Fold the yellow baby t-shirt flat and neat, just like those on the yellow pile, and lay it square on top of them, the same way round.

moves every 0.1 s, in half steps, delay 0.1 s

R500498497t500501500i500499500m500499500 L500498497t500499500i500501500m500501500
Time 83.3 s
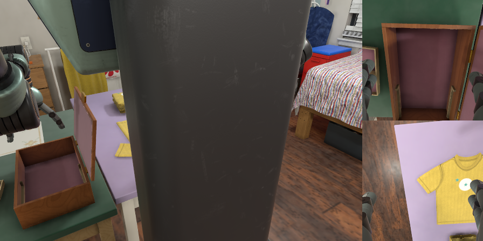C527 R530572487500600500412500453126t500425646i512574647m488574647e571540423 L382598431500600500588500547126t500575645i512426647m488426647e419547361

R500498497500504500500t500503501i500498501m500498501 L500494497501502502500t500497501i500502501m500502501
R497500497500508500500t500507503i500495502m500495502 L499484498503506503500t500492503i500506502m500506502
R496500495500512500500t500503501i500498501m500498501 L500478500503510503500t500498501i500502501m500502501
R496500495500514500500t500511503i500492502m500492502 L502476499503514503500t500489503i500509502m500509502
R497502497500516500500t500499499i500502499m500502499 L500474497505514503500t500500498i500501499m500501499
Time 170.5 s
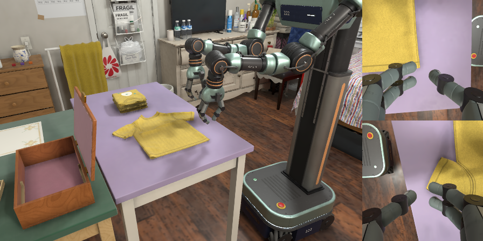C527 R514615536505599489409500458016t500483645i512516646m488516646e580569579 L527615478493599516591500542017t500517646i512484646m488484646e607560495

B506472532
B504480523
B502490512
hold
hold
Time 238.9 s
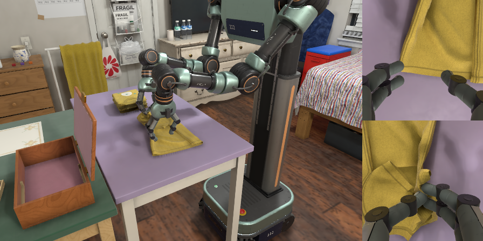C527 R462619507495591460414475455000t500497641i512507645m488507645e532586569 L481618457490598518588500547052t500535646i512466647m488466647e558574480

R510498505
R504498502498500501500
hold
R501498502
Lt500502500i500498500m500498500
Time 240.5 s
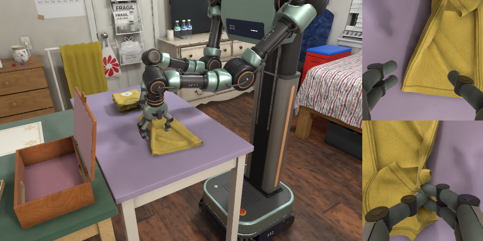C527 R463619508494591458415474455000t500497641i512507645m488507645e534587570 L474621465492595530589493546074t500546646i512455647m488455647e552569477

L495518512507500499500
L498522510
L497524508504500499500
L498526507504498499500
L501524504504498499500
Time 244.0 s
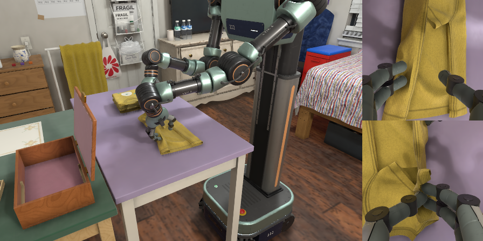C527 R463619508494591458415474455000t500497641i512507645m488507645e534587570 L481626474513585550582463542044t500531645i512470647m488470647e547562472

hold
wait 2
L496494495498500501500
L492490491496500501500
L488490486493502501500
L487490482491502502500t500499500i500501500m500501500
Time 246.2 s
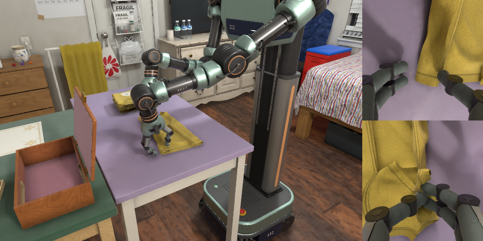C527 R463619508494591458415474455000t500497641i512507645m488507645e534587570 L478631456516596525586474544040t500529645i512472647m488472647e542554467

L513494510503500495500
L515494508503500495500
L515494508500500494500
L516496510500500494500
L515494508502502493500
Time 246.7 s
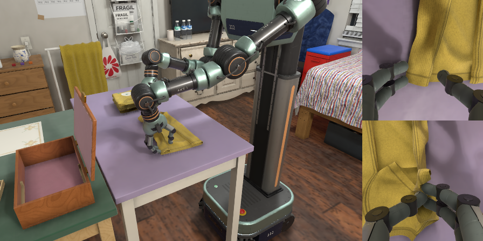C527 R463619508494591458415474455000t500497641i512507645m488507645e534587570 L482631458521594526584469544040t500529645i512472647m488472647e542556469

L514492507
L514492507502500496500
L518494508
L516492507502500496500
L516494507503500495500
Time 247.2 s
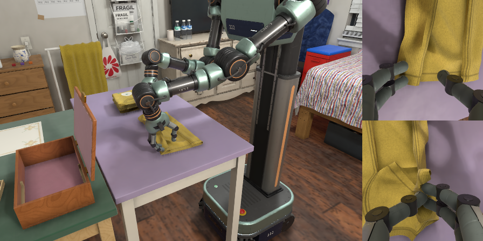C527 R463619508494591458415474455000t500497641i512507645m488507645e534587570 L485629460525593528583465543040t500529645i512472647m488472647e544558470

L515494508
L516496507503500497500
L518496508
L516496507502498499500
L516498510
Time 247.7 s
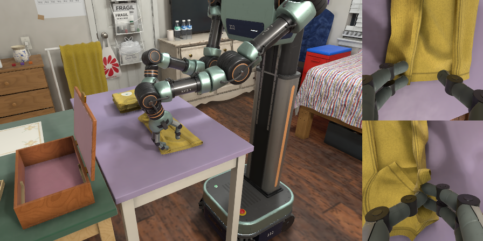C527 R463619508494591458415474455000t500497641i512507645m488507645e534587570 L489629462527591530582462542040t500529645i512472647m488472647e547562472

L518496508502500499500
L518496508503500497500
L518496508
L515498508502500499500
L511498506
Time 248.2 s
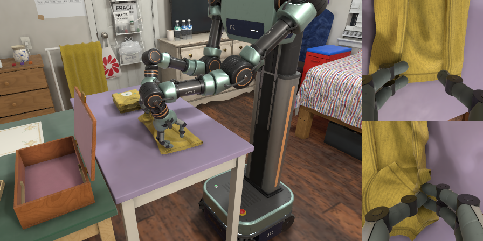C527 R463619508494591458415474455000t500497641i512507645m488507645e534587570 L493628464528590532581460542040t500529645i512472647m488472647e550567474

hold
hold
hold
L500492500500500506500
L498486501499498508500
L497482503500498513500
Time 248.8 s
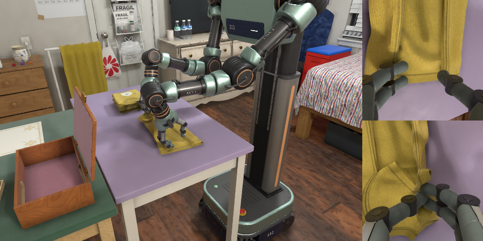C527 R463619508494591458415474455000t500497641i512507645m488507645e534587570 L493628464526591532582462542040t500529645i512472647m488472647e552568475

L494478502500498516500
L496476501499498517500
L496478501499498517500
L496480501499498514500
L496484501499498511500
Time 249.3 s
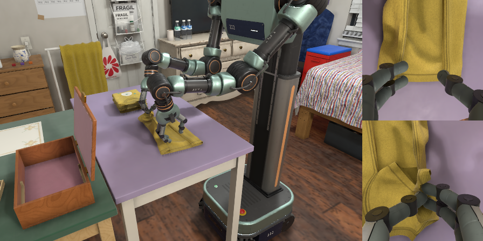C527 R463619508494591458415474455000t500497641i512507645m488507645e534587570 L491622464512594532586474544040t500529645i512472647m488472647e557573478

L498490501
hold
hold
hold
R500498500
R499498498 B498500500
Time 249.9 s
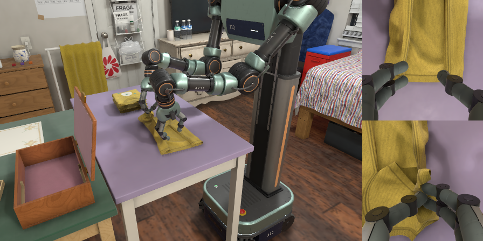C527 R463619508494591458415474455000t500497641i512507645m488507645e533587569 L490621464509594532586477545040t500529645i512472647m488472647e557574479

R495498497 B496500500
R492498494 B493499500
R489496491 B492499500
R485496489 B490499500
R482498489 B488499500
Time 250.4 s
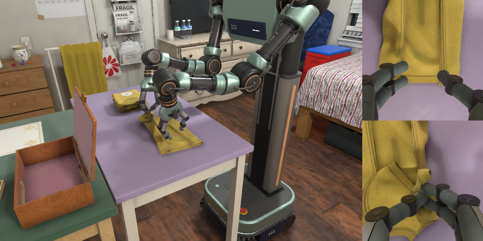C527 R463619508494591458415474455000t500497641i512507645m488507645e533586570 L493621466509594532586477545040t500529645i512472647m488472647e560574481

R480498486 B486499500
R478498484 B486499500
R478496484 B485498500
R477498483 B485498500
R474498482 B484498500
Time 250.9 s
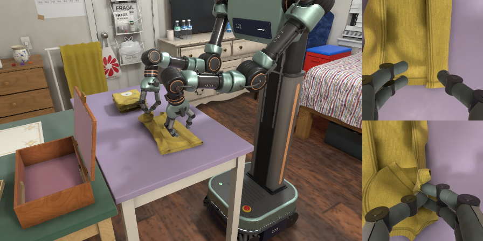C527 R463619508495591458415474455000t500498641i512507645m488507645e533583572 L499621471509594532586477545040t500529645i512472647m488472647e567574485

R477498483 B484499500
R480498483 B485499500
R481496484 B486499500
R478498484 B487498500
R481498487 B488498500
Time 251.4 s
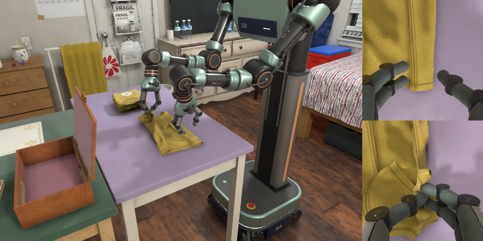C527 R463619508494591458415474455000t500498641i512507645m488507645e533579573 L506621476509594532586477545040t500529645i512472647m488472647e573574490

R484498490 B490499500
R488498492 B492499500
R492498491 B493499500
R496498495 B495500500
R499496498
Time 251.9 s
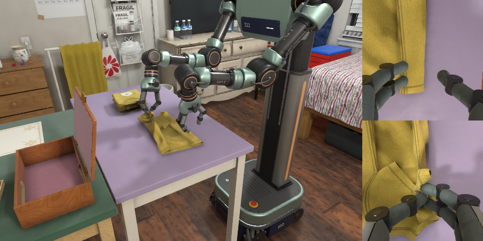C527 R463619508494591458415474455000t500498641i512507645m488507645e533577574 L510621478509594532586477545040t500529645i512472647m488472647e577574493

hold
hold
hold
hold
hold
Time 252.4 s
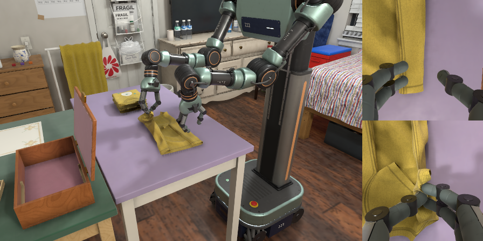C527 R463619508494591458415474455000t500498641i512507645m488507645e533577574 L510621478509594532586477545040t500529645i512472647m488472647e577574493

hold
hold
L489498502500500503500
L474498501499500508500
L466498500499500511500
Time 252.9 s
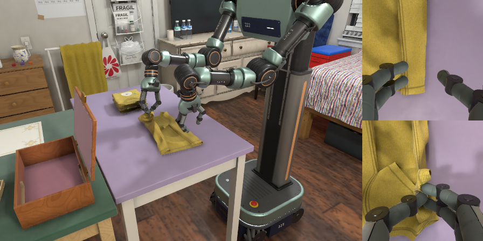C527 R463619508494591458415474455000t500498641i512507645m488507645e533577574 L507621478506595531587480545040t500529645i512472647m488472647e576573492

L462498501500500513500
L460498503500500516500
L457498502500500518500
L457498502500498518500
L456498501499498520500
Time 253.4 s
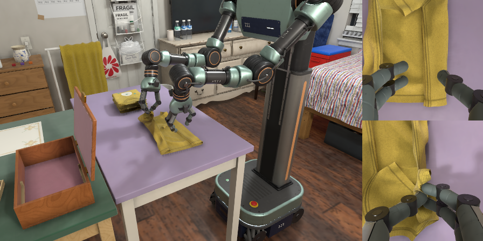C527 R463619508494591458415474455000t500498641i512507645m488507645e533577574 L495621478492595532589492545040t500529645i512472647m488472647e573570491

L459500501500500521500
L463500503500500521500
L467500502500498521500
L473502505500500521500
L480504504499500520500
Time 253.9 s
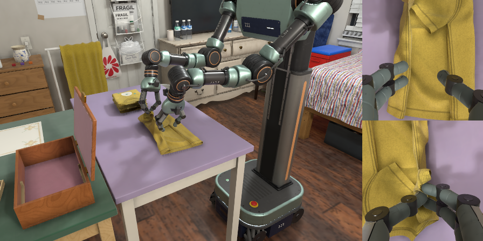C527 R463619508494591458415474455000t500498641i512507645m488507645e533577574 L484622479474591531589509545040t500529645i512472647m488472647e573570491

L484504503499500520500
L488506505499500517500
L493514504499500514500
L494522502498500513500
L497532503498500510500
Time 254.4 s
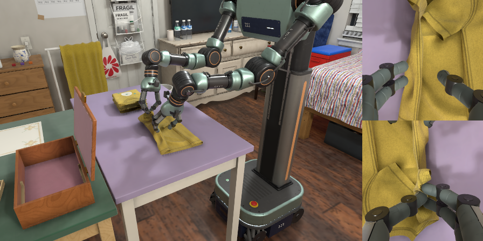C527 R463619508494591458415474455000t500498641i512507645m488507645e533577574 L480625480461587530586523545040t500529645i512472647m488472647e576573493

L500532503497500508500
L501524502498500507500
L501514502
hold
hold
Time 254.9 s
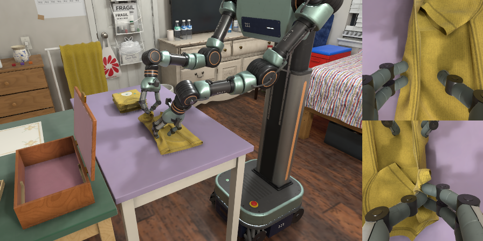C527 R463619508494591458415474455000t500498641i512507645m488507645e533577574 L479631480457586529585527545040t500529645i512472647m488472647e578574494

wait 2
R501494502 L501496502500500506500
R501490502 L501494502499502511500
R503488500 L501496502500502513500
R502490499 L500498500500502513500
R500490500 L499498498500502513500
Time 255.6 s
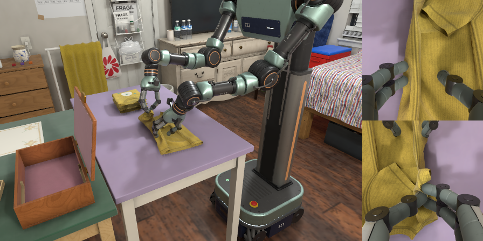C527 R463617508494591458415474455000t500498641i512507645m488507645e533577574 L479631480451582530583534544040t500529645i512472647m488472647e581577494

R500490500 L496498498500502513500i500501500m500501500
L496498498499502511500t500499500
L493498498499502508500
L492498497497500505500t500495499i500504499m500504499
L489496496495498504500t500490497i500508498m500508498
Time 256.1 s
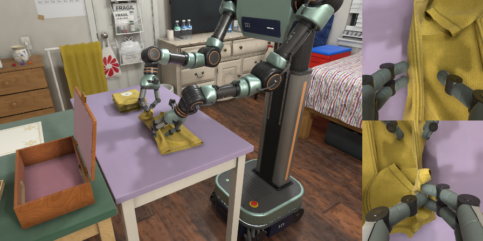C527 R463616508494591458415474455000t500498641i512507645m488507645e533576574 L477631479444577530580542542039t500529645i512473647m488473647e582578494

L489498496495498504500t500487496i500510497m500510497
L489498494t500502501i500499501m500499501
L490498495496498501500t500505502i500496501m500497501
L492496494496498498500t500505503i500497502m500497502
L493498495495498497500t500501501i500499501
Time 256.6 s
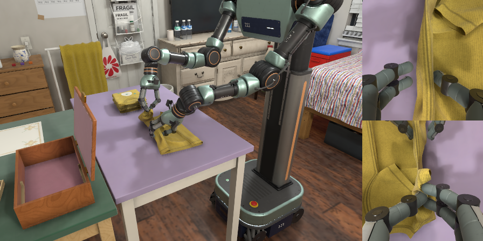C527 R463616508494591458415474455000t500498641i512507645m488507645e533576574 L473631478442577526579545542031t500524645i512477646m488477646e580576493

L493496492495496497500t500501500i500499500m500499500
L498498494496496495500t500495499i500504499m500504499
L500496494496498495500t500498500i500503500m500502500
L500494494498498494500t500494498i500505499m500505499
L502492493499498496500t500499501i500502501m500502501
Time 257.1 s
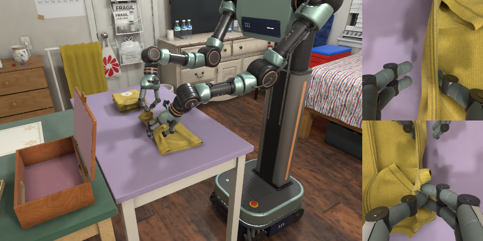C527 R463616508494591458415474455000t500498641i512507645m488507645e533576574 L472631476445581522580543542026t500522645i512479646m488479646e577574493

L506490492499498496500t500495499i500503499m500503499
L508490491499498496500t500501501i500500501m500500501
hold
L503496500499500498500
hold
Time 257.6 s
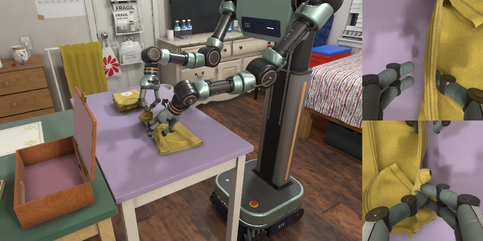C527 R463616508494591458415474455000t500498641i512507645m488507645e533576574 L473629474447583520581541543023t500520645i512480647m488480647e577574493

hold
hold
hold
L503498500
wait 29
L503496495497498497500
L504496489493496495500i500502499m500501499
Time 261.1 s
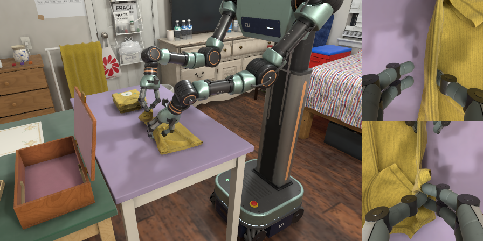C527 R463616508494591458415474455000t500498641i512507645m488507645e533576574 L473629473448583519581540543024t500521645i512480647m488480647e577573493

L504498486492496494500t500499500i500501499
L504498486492496494500t500499500m500501500
L505496485491496492500t500496499i500503499m500503499
L507498486492496491500t500501500i500499500m500499500
L507498486493496492500t500496499i500502500m500502499
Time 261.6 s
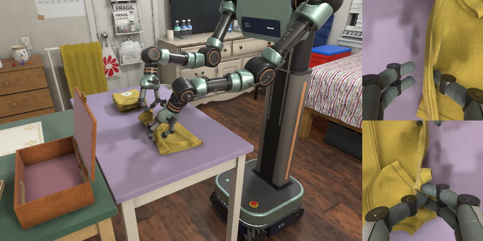C527 R463616508494591458415474455000t500498641i512507645m488507645e533576574 L474629469454588511582538543020t500519645i512482646m488482646e575572492

L505498485493496495500t500501501i500498501m500499501
L507498484493496495500t500496499i500502500m500502500
L507500484495496494500t500500501i500500501m500500501
L507500484495498494500
L506500482492498494500
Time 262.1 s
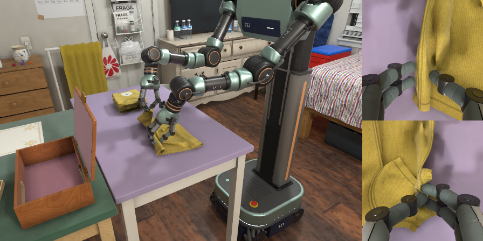C527 R463616508494591458415474455000t500498641i512507645m488507645e533576574 L475630464458591504583536544019t500518645i512482647m488482647e573571491

L507500484492496494500i500501500
L505498485495496494500m500501500
L505498485495498494500
L507498484493498495500
L508500485493496495500
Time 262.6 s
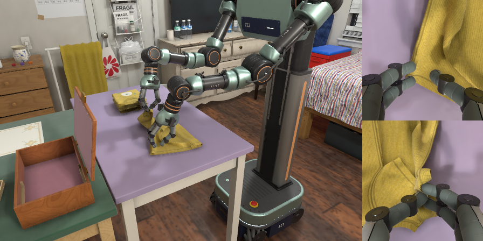C527 R463616508494591458415474455000t500498641i512507645m488507645e533576574 L476630459464593498583534544019t500518646i512483647m488483647e572569490

L508498485493496495500
L508498485492498494500
L505498485493498495500
L503498492496498498500
hold
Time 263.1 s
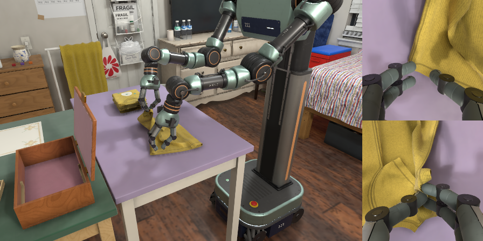C527 R463616508494591458415474455000t500498641i512507645m488507645e533577574 L477630455468594491584533544018t500518646i512483647m488483647e571567489

hold
hold
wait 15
L503490500502500499500t500501500i500499500m500499500
R503498500 L504482499505500496500t500503500i500496500m500496500
L506478498506502495500t500504500
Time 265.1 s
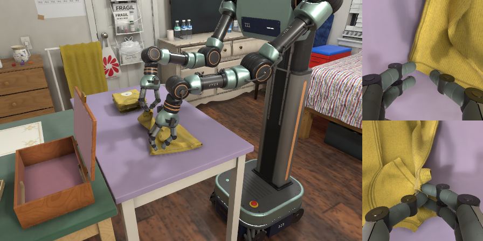C527 R463616508494591458415474455000t500498641i512507645m488507645e533577574 L478629455469595493584531545020t500519646i512482647m488482647e570567489

R502498499 L506476498506502495500
R502498499 L504474499507500496500t500505500i500496500m500495500
R502498499 L504474499509500495500t500503500m500497500
R502498499499500498500 L507476499509502495500t500506500i500493500m500493500
R502498499 L507478502509502495500t500503500i500497500m500497500
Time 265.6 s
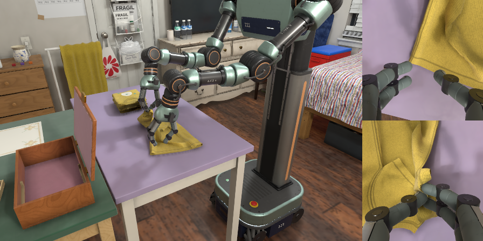C527 R463616507495591458414474455000t500498641i512507645m488507645e533576573 L479623455473596500586524545032t500525646i512476647m488476647e568564485

R502500499 L507484505510502494500t500507500i500493500m500493500
R502500499498500501500 L508488506512500495500t500503500i500497500m500497500
R502498499 L511488509512500495500t500508500i500492500m500492500
R502498499 L513490512512502495500t500502500i500497500m500497500
R502498499 L514490517510502497500t500508500i500491500m500491500
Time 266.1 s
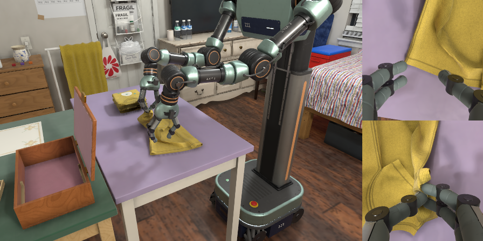C527 R463617506495590457415474455000t500498641i512507645m488507645e533576573 L481620457478597510587515546048t500533646i512468647m488468647e567562482

R502500499499500498500 L516490518513500497500t500503500i500497500m500497500
R502500499 L517492523513500497500t500509500i500491500m500491500
R502500499 L518492527512500495500t500503500i500497500m500497500
L519494531512500495500t500509500i500491500m500491500
R502498499 L518494530510502497500t500503500i500497500m500497500
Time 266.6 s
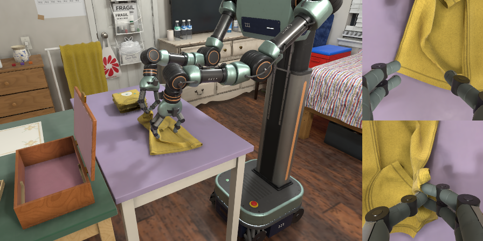C527 R463617506495590457414474455000t500498641i512507645m488507645e532576573 L485618463482596521588506548063t500540646i512461647m488461647e569564483

R502498499 L519494531510502497500t500509499i500491499m500491499
R502498499497498500500 L520496533510500497500t500504499i500496499m500496499
R502498499 L519496531510500497500t500508500i500492500m500492500
R502500499 L518496530510500497500t500503500i500496500m500496500
L516496528509500498500t500506500i500494500m500494500
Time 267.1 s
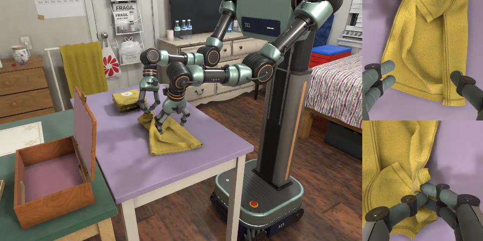C527 R463618505496590456415474455000t500498641i512507645m488507645e532576573 L489617472485594530588499547081t500550646i512451647m488451647e571568486

L515498527506502498500t500503500i500497500m500497500
R503498500 L514498525506502498500t500505500i500495500m500495500
L513498521506500498500
L509498513
hold
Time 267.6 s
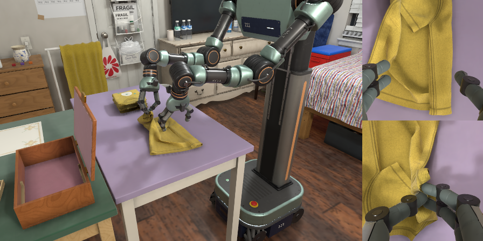C527 R463618505496590456415474455000t500498641i512507645m488507645e532576573 L492617478487593535588495547092t500555646i512446647m488446647e573570489

hold
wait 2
R505498503 B502500500
R511498506 B505501500
R512498508 B507501500
R513500510 B509501500
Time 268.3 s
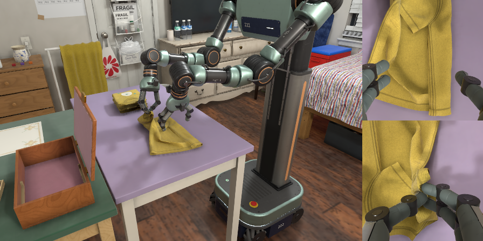C527 R463617505496589456415474455000t500498641i512507645m488507645e532577573 L492617477487593535588495547092t500555646i512446647m488446647e572570488

R519498513 B511502500
R523496517 B512502500
R523498517 B513502500
R524498519 B514502500
R525498520 B515503500
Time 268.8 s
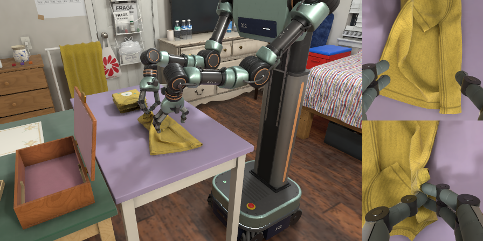C527 R463618505496590456415474455000t500498641i512507645m488507645e532581572 L486617473487593535588495547092t500555646i512446647m488446647e566570484

R525500520 B515502500
R527498519 B516502500
R527498519 B515502500
R523498517 B514503500
R522498516 B513502500
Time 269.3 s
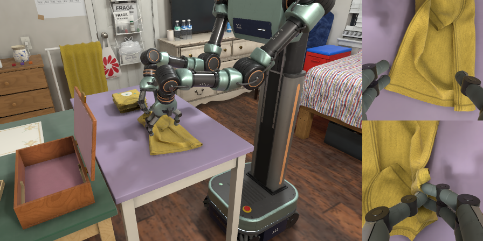C527 R463618505496590456415474455000t500498641i512507645m488507645e532584570 L480617468487593535588495547092t500555646i512446647m488446647e560570479

R520498514 B511502500
R517498514 B510501500
R513498512 B508501500
R511498509 B506501500
R507498505
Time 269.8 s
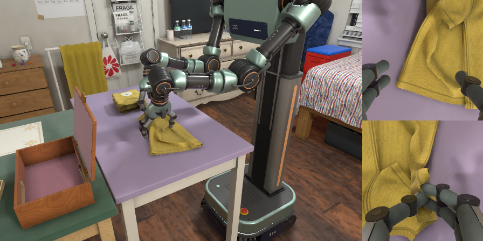C527 R462618505496590456415474455000t500498641i512507645m488507645e532586569 L475617464487593535588495547092t500555646i512446647m488446647e556570476

hold
hold
hold
hold
hold
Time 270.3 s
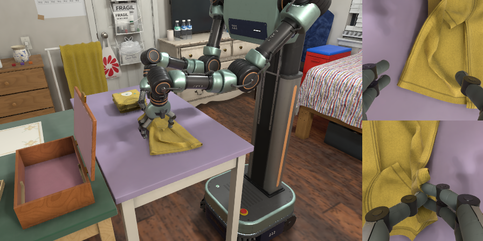C527 R463618505496590456415474455000t500498641i512507645m488507645e532586569 L475617464487593535588495547092t500555646i512446647m488446647e556570476

hold
hold
hold
L500502506500500497500
L497508508
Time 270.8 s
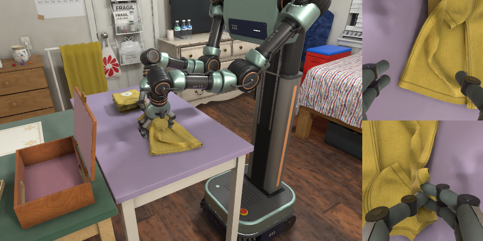C527 R463618505496590456415474455000t500498641i512507645m488507645e532586569 L475618464488593535588494547092t500555646i512446647m488446647e555569476

L492512509502500496500
L494514511500500494500
L495516510500500494500
L497522508502500496500
L498524507503500497500
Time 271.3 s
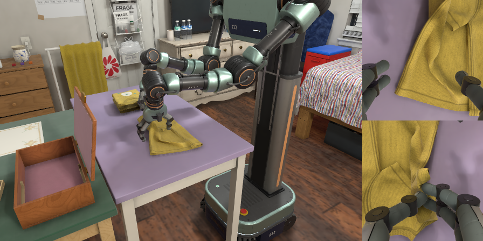C527 R463618505496590456415474455000t500498641i512507645m488507645e532586569 L473623467492593536588489546092t500555646i512446647m488446647e552566475

L501526504503500497500
L500526503
L500524503503500500500
L501520502
L503516500502500499500
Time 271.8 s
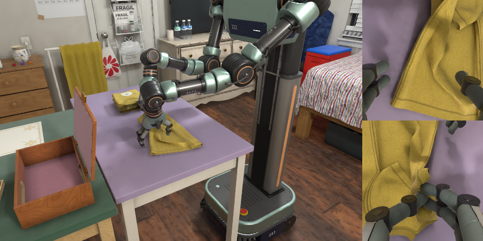C527 R463618505496590456415474455000t500498641i512507645m488507645e532586569 L473630468494592539588487546092t500555646i512446647m488446647e550563473

L503508500
hold
hold
hold
R503496503
R502494506
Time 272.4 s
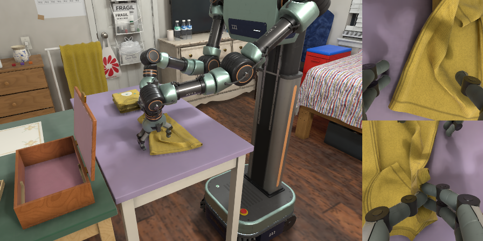C527 R463617505496590456415474455000t500498641i512507645m488507645e532586569 L473631467494592539588486546092t500555646i512446647m488446647e550563472

R501492507502500499500
R502492509
R502492509503502500500
R503492510
R504492507502500499500
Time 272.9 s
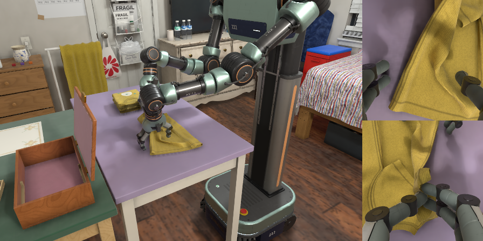C527 R463616507496590457414475455000t500498641i512507645m488507645e532586569 L473631467494592539588486546092t500555646i512446647m488446647e550563472

R502494506
hold
hold
R501498502
hold
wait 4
